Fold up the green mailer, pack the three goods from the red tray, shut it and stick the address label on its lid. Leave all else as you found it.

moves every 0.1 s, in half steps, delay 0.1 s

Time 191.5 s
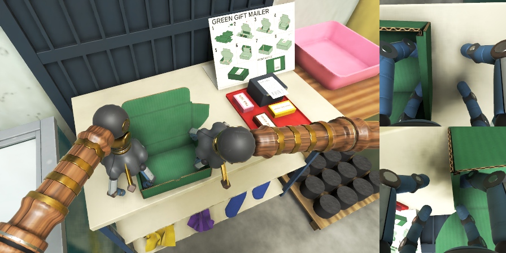C552 R512660358486583554420458543074t500455679i544501679m503549683r456500679e625609331 L449671334496600499461497408087t500555679i553500678m501448679r445500679e430588234

R487476491497510495500i486496495m498488494 Li514504503m486503499
R493488494498506496500i490497496m496505499 Li515504503m487502499
Ri495498498m496513502 Lm487501500
Ri498498499m496514503 Li517504503m487500500
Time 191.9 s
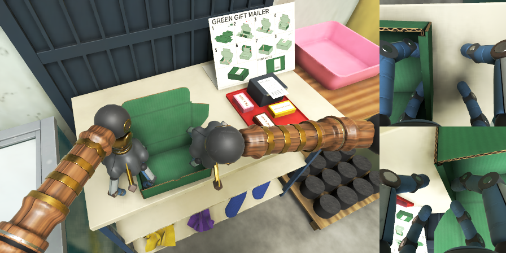C552 R510656356493583556423460549055t500455679i534498676m504530676r456500679e618609331 L449671334495600499461497408086t500555679i552501678m500449678r445500679e430587234

Ri500499499 Li517503503
R499492503495496498500t500497500i505499500m500507500r497500500 L497520493497500508500i518503503m487499500
R492476506480490496500t500491500i514500501m500511500r491500500 L501518493497504508500m487499500e506494513
R490464507469486495500t500486500i523501502m500515500r486500500 L504510494497506508500i519503504m488498500
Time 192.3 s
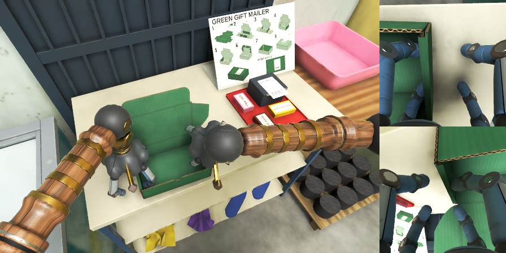C552 R510655357493584554422462550070t500455679i535497676m500544679r455500679e617608332 L449671334495600499460497408087t500555679i552501678m499448678r445500679e430587234

R494456505459482493500t500483500i526502503m500518500r482500500 L505502496i519503504m490498500
R502456499454482491500t500483500i524502502m500519500r481500500e486462526 L507492497498500505500i518503504m492498500
R510464489453482489500t500482500i522502501m500519500r481500500e487448535 L513486500m493500500
R521474484460484490500t500482500i520501500m500519500r481500500e502440537 L518470501i508500501m499500500
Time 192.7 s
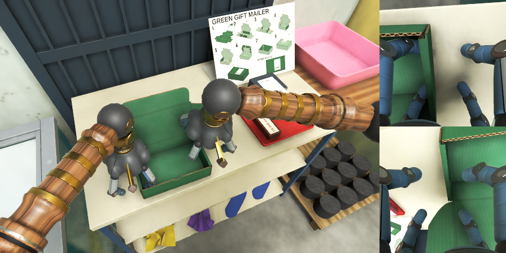C552 R509648357493595532415478549101t500439679i558499678m500560679r440500679e615601336 L449671334494600498458495410090t500555679i559502680m492445679r445500679e429585235

R535482486472490493500t500482500i519501500m500519500r481500500e521446530 L513446499i494498499m506500500
R546486490483496497500t500482500i519500500m500519500r481500500e535456523 L506430493i486497497m510500500
R551488492488496497500t500482500i519500500m500519500r481500500e541458521 L505428491i486497497m510500500
R551488496489498496500t500485499i515500499m500515499r485500499e538466515 L500430491i490498498
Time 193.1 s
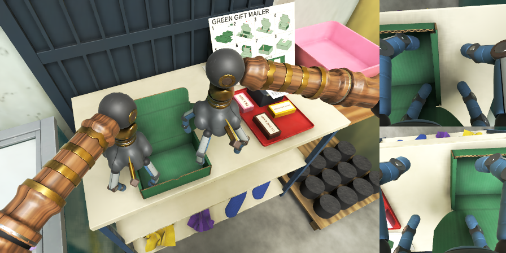C552 R516643353498600505410496543151t500414679i585500679m500585679r415500679e620590343 L452660334492600498458494409090t500555679i565502681m493445679r445500679e427581235

R549490501492498497500e536482506 L495434489
R549490506i504500500e537484503 L483440482m501500500
R548488509t500499500e542468509 L467454471m501500500
R546488509r499500500e542464509 L453464465
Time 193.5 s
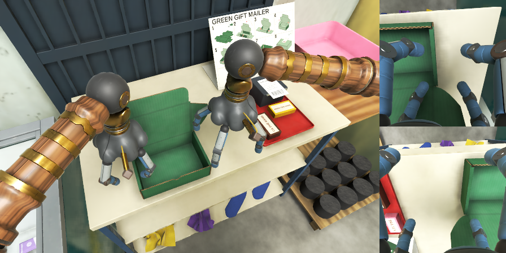C552 R527641354500600500409500542180t500400679i599500679m500600679r401500679e630585345 L450645331492600498458495409090t500555679i555500679m499445679r445500679e423575233

R545488512e538478502 L446466464499502498500
R544490519498500501500t500501500e538492496 L449468471504512494500
R539496528495498503500e534500493 L457470487509526487500
R534498535494498505500e532502492 L462470500512536483500
